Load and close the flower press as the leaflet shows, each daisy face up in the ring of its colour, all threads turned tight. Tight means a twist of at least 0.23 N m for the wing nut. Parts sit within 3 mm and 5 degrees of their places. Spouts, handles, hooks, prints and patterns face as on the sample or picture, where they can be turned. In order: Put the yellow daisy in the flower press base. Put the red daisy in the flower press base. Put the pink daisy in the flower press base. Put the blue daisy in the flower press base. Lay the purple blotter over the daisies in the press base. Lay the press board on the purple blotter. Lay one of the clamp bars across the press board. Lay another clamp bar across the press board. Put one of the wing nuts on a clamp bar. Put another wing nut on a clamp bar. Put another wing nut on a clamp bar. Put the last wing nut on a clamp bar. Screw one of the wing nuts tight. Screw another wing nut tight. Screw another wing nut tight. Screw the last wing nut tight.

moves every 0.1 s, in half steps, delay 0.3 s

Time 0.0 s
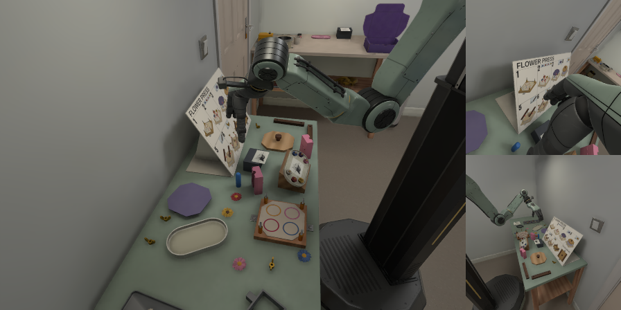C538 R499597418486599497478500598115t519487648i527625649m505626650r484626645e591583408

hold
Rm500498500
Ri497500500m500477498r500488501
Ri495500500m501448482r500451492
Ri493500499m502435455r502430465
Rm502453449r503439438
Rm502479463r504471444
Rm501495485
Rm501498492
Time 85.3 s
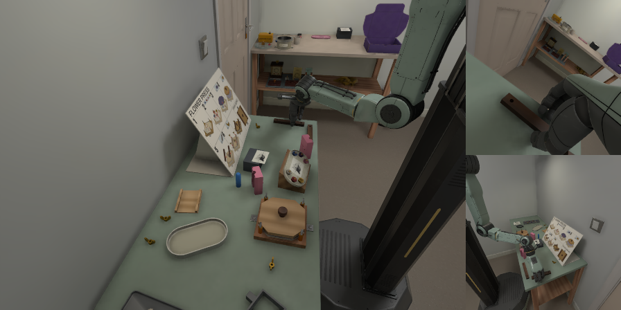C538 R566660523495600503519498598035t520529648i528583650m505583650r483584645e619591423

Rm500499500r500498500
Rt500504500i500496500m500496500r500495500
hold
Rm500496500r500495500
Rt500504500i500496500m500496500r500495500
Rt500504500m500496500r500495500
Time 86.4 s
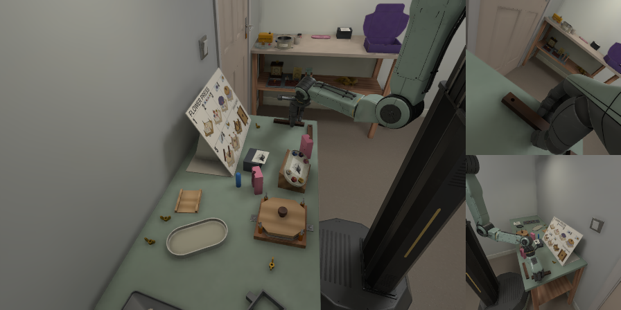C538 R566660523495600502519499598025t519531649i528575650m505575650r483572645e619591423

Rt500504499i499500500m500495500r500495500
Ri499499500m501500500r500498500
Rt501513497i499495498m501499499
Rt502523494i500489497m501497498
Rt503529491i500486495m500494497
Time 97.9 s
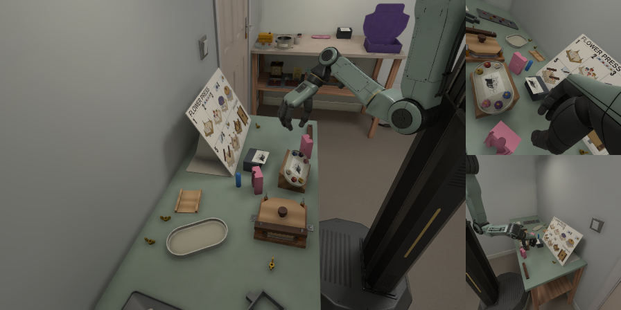C538 R561632474498600494403497474031t519531649i527582650m505582650r483582646e621590412

R563536585501528496500
R552544581501526498500
R537546567503520499500
R525538549503514497500
R512522526501508496500
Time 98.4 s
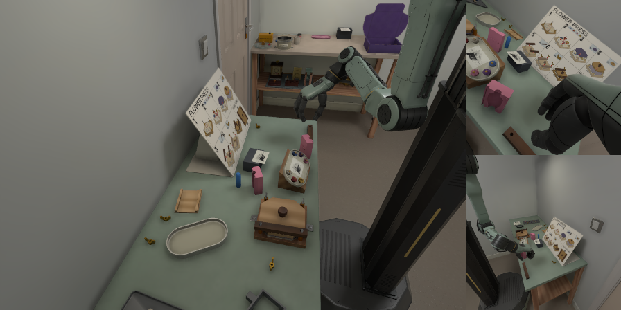C538 R579639495497600494400497501031t519531649i527582650m505582650r483582646e616591419

R504508508
hold
R500498500502500501500
hold
hold
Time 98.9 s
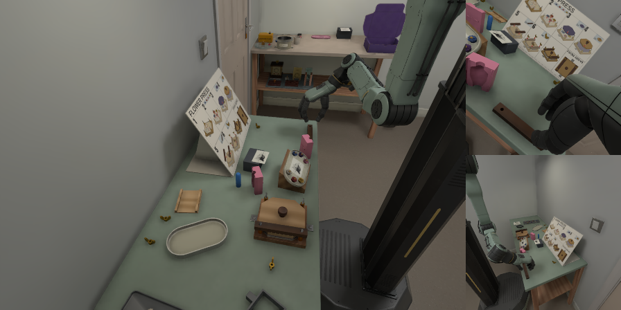C538 R583645504498600494401499510031t519531649i527582650m505582650r483582646e615591423

R498528495t500498500i500502500m500502500r501502500
R495554490
R496558488
R497550490
R498540495
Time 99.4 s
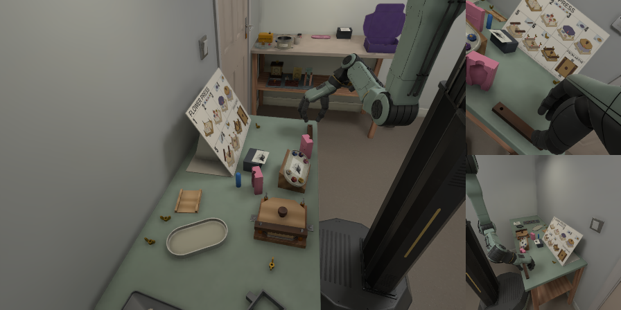C538 R583649503498600495401498510033t519530649i527582650m505583650r484583646e615591422

R499528497
R500514500
hold
hold
Rt500503500i500496500m500496500r500496500
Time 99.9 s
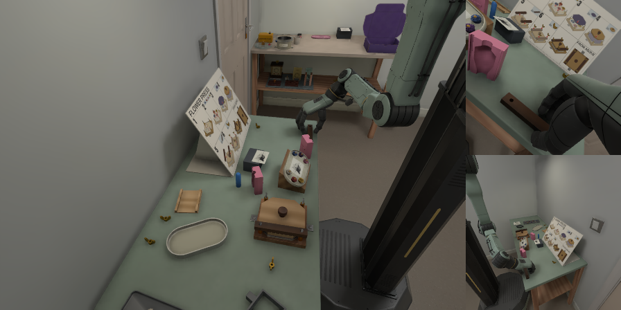C538 R582660502498600495401498510035t519529648i527583650m505583650r484584646e615591422

Rt500505500i500494500m500495500r500494500
Ri500494500m500495500
Rt500505500i500494500m500495500r500494500
Rt500505500i500494500m500495500r500494500
Rt500506500i500494500m500495500r500494500
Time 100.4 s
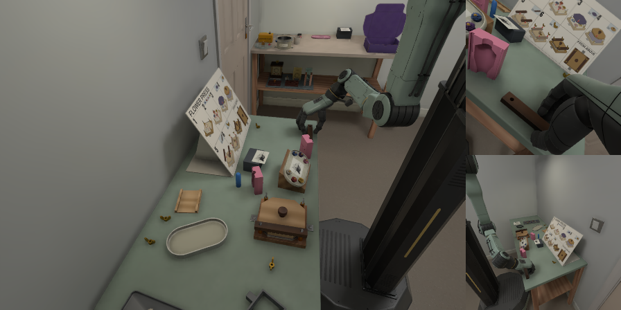C538 R583660502498600495401499510029t520530649i527578650m505579650r484579646e615591422

Rt500507500i500494500m500495500r500494500
Rt500508500i500494500m500495500r500494500
Rt500504499i500499499m500495500r500494500
Rm500495500r500494500
Rm500495500r500494500
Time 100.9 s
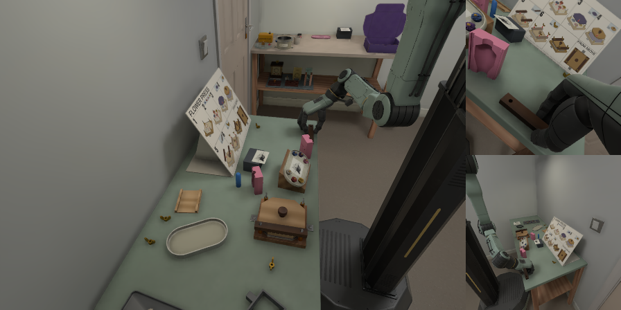C538 R583660502498600495401499510020t520532650i527571651m505572650r484570646e615591422

Rt500511498i500496499m500499499r500498499
Rt501521495i500490497m501498498r500498499
Rt502530491i500486495m501496497
Rt502532490i500485495m501494497r500497499
Rt502530490r500496498
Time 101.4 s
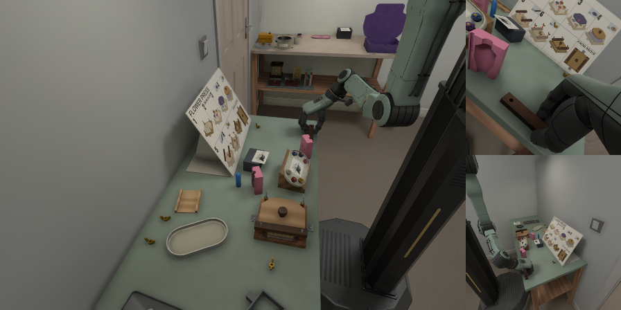C538 R583660502498600495401499510018t520532649i527570650m505568650r484565646e615591422

Ri499484494
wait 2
R500484500
R499460497
R499434497
R494416494500496500500
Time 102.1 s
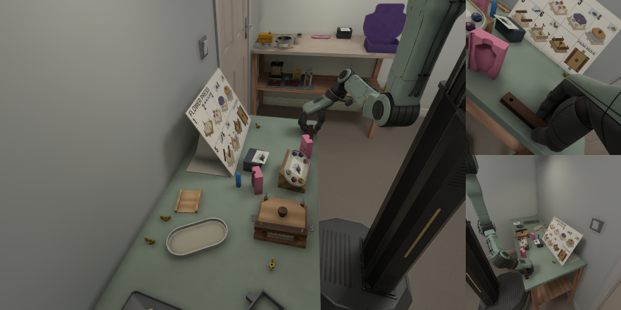C538 R583659502498600495401499510016t520534649i527570650m506568649r483565645e615591422

R481414476500484500500
R466424458500474500500
R450442437498468499500
R441462423498466499500
R439478416497464501500
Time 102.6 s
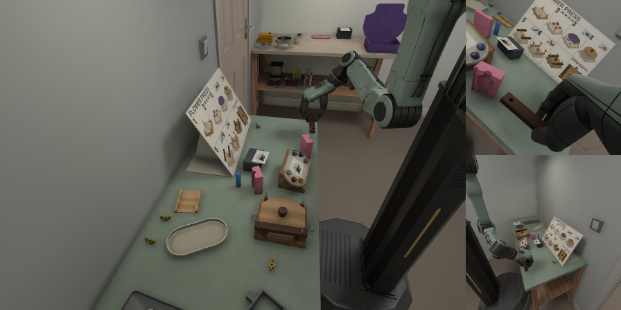C538 R579638497498600496400498500016t520534649i527570650m506568649r483565645e616591419

R438490418497464501500
R440496419497464501500
R444500420499462502500
R447500419499462502500
R449500418497464501500
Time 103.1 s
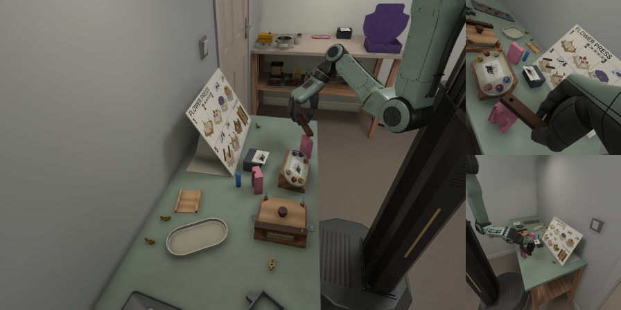C538 R562632475501600495406500467016t520534649i527570650m506568649r483565645e621590414

R454500417497464503500
R456500416497462503500
R459500413497462501500
R464502412497464501500
R468502412497464501500
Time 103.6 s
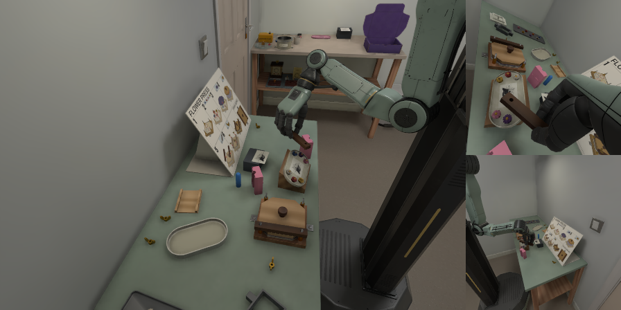C538 R549632453503600496423499436016t520534649i527570650m506568649r483565645e626590417

R472500409497464501500t501529491r501496498
R474500403497464501500
R477502400497464501500
R479506399497464503500
R478510398497464503500
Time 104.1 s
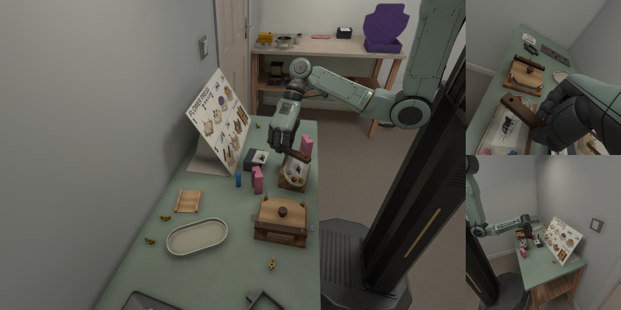C538 R541632428505600497449500414016t520534649i527570650m506568649r484565645e626590423

R475518399497466501500
R472528402498468499500
R474536420497474501500
R478534443497480501500
R488522468
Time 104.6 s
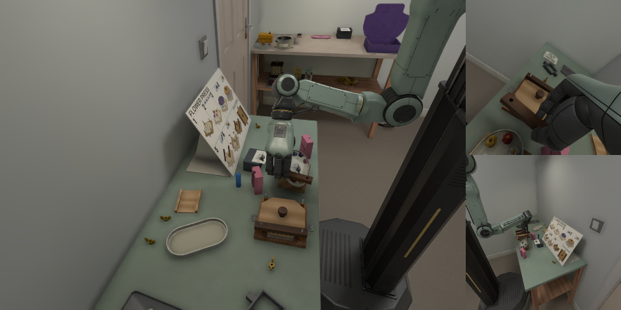C538 R534637401505600499479500402016t520534649i527570650m506568649r484565645e618591428

hold
R500500500497500501500
hold
R498502499
R498504495500496500500
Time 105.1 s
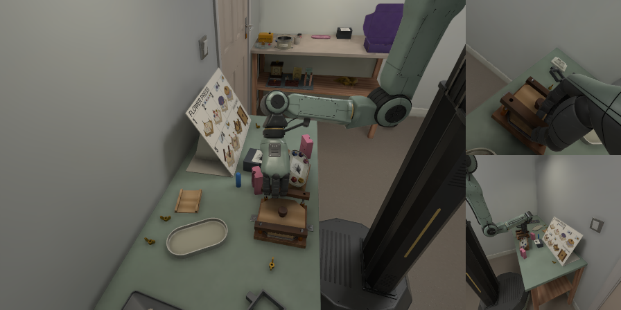C538 R532641393505600498488499401016t520534649i527570650m506568649r484565645e613591428

R499506491500494500500
R500512494500496500500
R501518498
R500518500
R499518502
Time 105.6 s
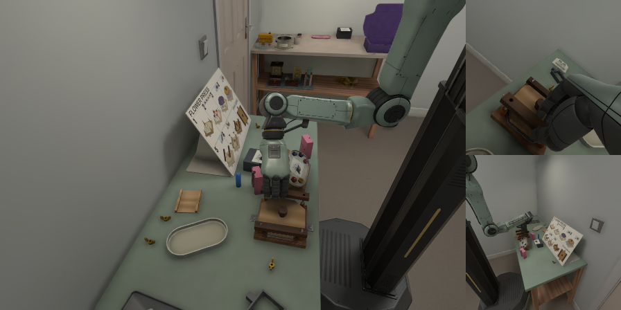C538 R531643392505600498491499400016t520534649i527570650m506568649r484565645e612591428

R499520502
R500518500
R500512500
hold
hold
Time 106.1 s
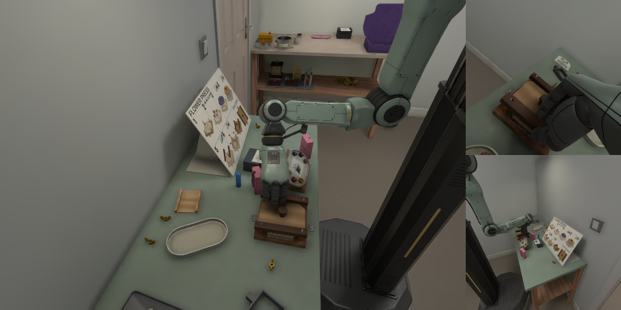C538 R531648392505600498491499400016t520534649i527570650m506568649r484565645e612591428

Rt500523493i499487495m500495498r501497499
Rt500509498i500495498m500498499r500499500
Rt500499500i500501500m500501500r500501500
hold
Ri500501500m500501500r500501500
Rt500500499m500501500r500501500
Rt500498500i500502500m500503500r500503500
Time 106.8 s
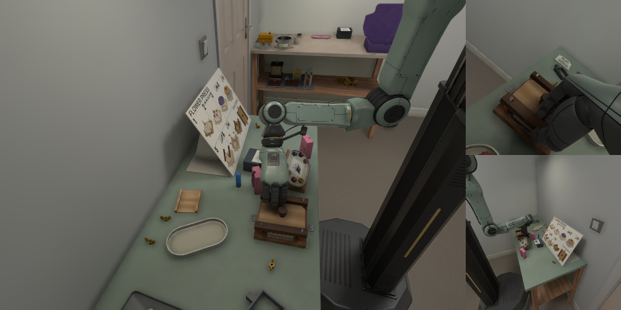C538 R531649392505600498491499400020t520532650i527572650m506569650r484566646e612591428

Rt500495500i500507500m500508500r500508500
Rt499495500i500509500m500510500r500513500
Rt499499499i500507500m500508500
Rt499502499i500503500r500508500
Rt500503500
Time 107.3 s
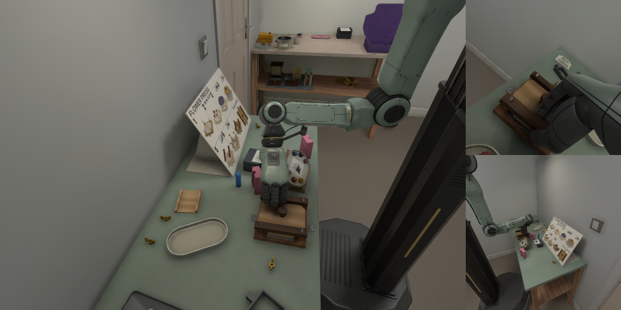C538 R531649392505600498491499400030t520528649i527578650m506577650r484574646e612591428

Rt500502500
hold
Rt500501500
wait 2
R487470495
R471438492
R457416489
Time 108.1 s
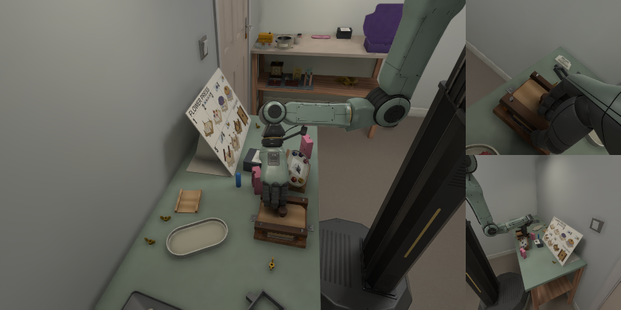C538 R531649392505600498491499400031t520531649i527581650m506581650r484582646e612591428

R454406487
R452400485
R450398484
R452400487
R452402487
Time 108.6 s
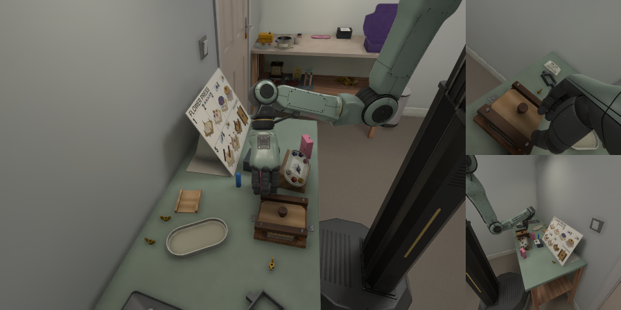C538 R520626389505600498491499400031t520531649i527581650m506581650r484582646e599590427

R455408488
R462420488
R477452494
hold
hold
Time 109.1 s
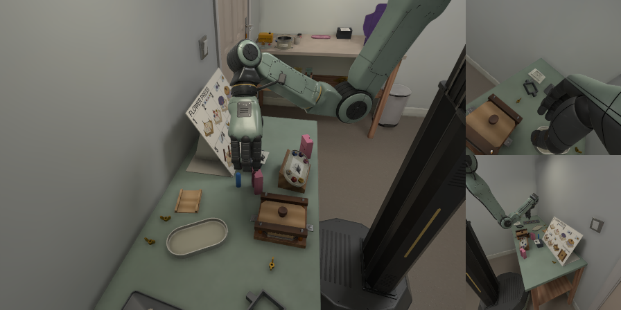C538 R508601385505600498491499400031t520531649i527581650m506581650r484582646e579584425

hold
hold
Rt500496501i499506502m500496497r500499499
Rt499482503i497521503m501481484r500486491
Rt500468501i495533500m501475464r501472472
Rt501466498i494532497m502478452r503468449
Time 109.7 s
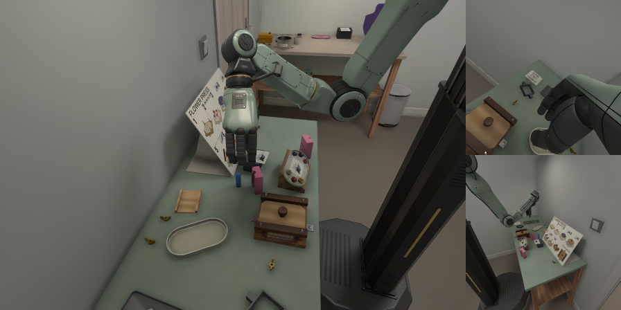C538 R507599385505600498491499400031t520531649i527582650m506581650r484582646e577584424

Rt501473496i495524495m501490459r500482446
Ri497512497m501498478r501494468
Rm501500491r502500489
Rm500500497r501501495
Rm500500498
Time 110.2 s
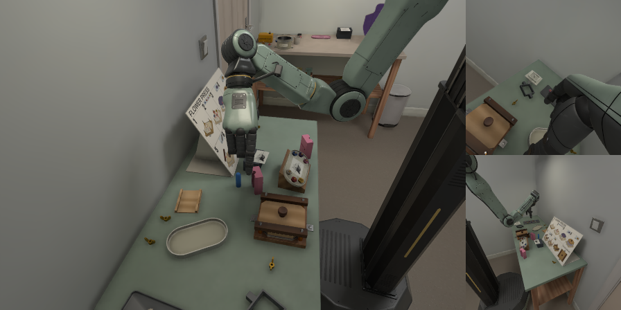C538 R507599385505600498491499400077t520491649i520623649m507552595r486547588e577584424

hold
R500506500e500508500
R500520500e500520500
R500534500e500534500
R500544500e500542500
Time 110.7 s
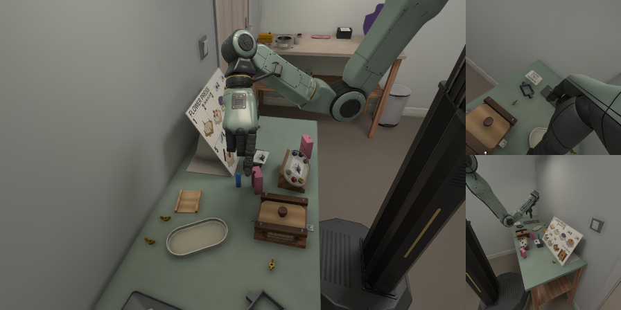C538 R507599385505600498491499400082t520487648i520625648m508553590r487549580e577584424

R500552500e504544499
R500550500e504542499
R500544500e502540501
R500536500e498540499
R500538500e500542500
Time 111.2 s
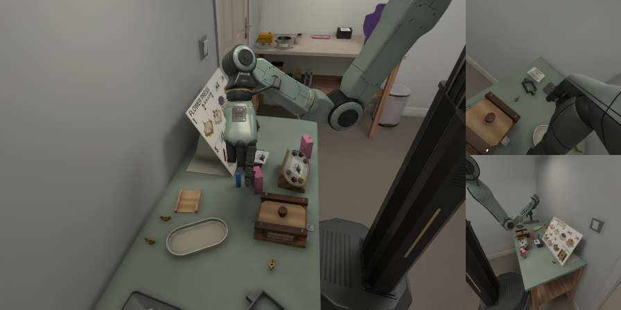C538 R507611385505600498491499400082t520487648i520625648m508553590r487549580e578595424

R500540500e500542500
R502542501e500542500
R502540501e500542500
R500542500e500542500
R500540500e498540499
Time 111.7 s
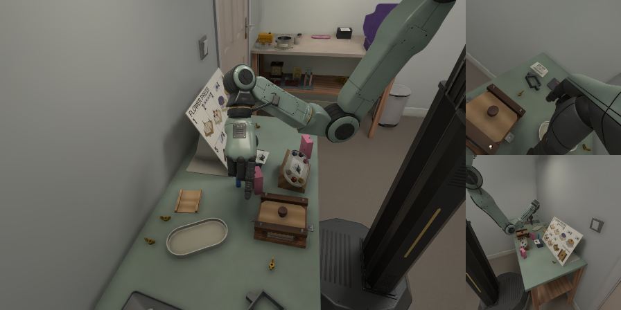C538 R507622385505600498491499400082t520487648i520625648m508553590r487549580e578606424

R500534500e496540499
R500522500e494532500
hold
hold
hold
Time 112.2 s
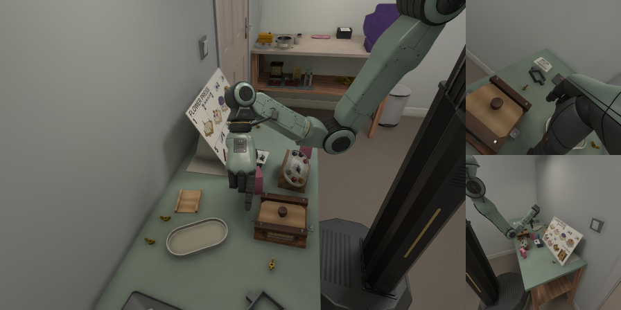C538 R507632385505600498491499400082t520487648i520625648m508553590r487549580e577617424

hold
R498502499t500503501
R489502496499500502500t500508501i500497501
R479504492501500504500t500511501i500493502
R475504493501502504500t500512500i500490501
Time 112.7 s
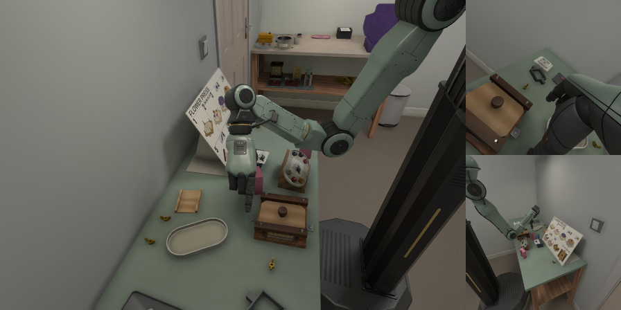C538 R507633385505600498491499400082t520488648i520625648m508553590r487549580e577617424

R471506492498502506500t500511500i500489501
R465506490499502508500t500511500i500490500
R457508489498504510500t500511500i500490500
R452508487498504510500t500511500i500490500
R452508485498502510500t500511500i500490500
